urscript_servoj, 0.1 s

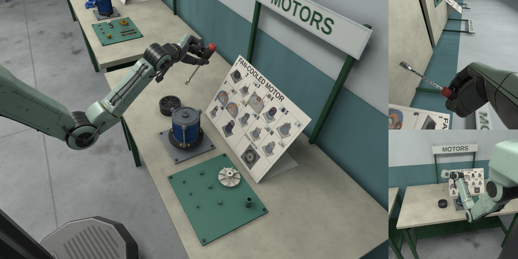R joints 6 22 101 22 -53 -80, 809 -31 262, 77 -38 -51, 53 83 19, 19, tips 20 37 148, 30 75 150, 8 77 150, -13 52 68. Torso joints 690. Base. Camera 149 -704 835, 46 51 -72, 74 -67 0
servoj([0.1103, 0.3922, 1.7609, 0.3817, -0.9264, -1.3987])
rq_move(212)
set_thumb([0.020, 0.037, 0.148])
set_index([0.030, 0.075, 0.150])
set_middle([0.008, 0.077, 0.150])
set_ring([-0.013, 0.052, 0.068])
set_torso([0.690])
set_base([0.000, 0.000, 0.0000])

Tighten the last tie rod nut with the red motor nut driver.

servoj([0.2286, 0.3726, 1.7992, 0.6696, -0.9969, -1.7207])
rq_move(244)
set_thumb([0.024, 0.073, 0.133])
set_index([0.028, 0.055, 0.143])
set_middle([0.007, 0.057, 0.141])
set_base([0.000, 0.000, 0.0002])
